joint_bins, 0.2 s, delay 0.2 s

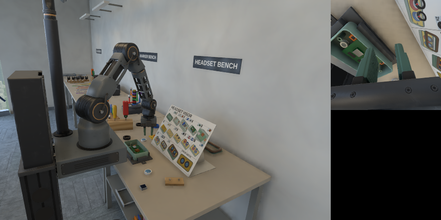R joints -22 33 122 0 25 -42, 408 140 115, 0 0 -100, 90 -43 0, 32. Torso joints 585. Base. Camera -99 -869 610, 50 81 -29, 86 -51 5

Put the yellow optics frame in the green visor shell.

119 139 106 128 140 207 86 128 128 128 128
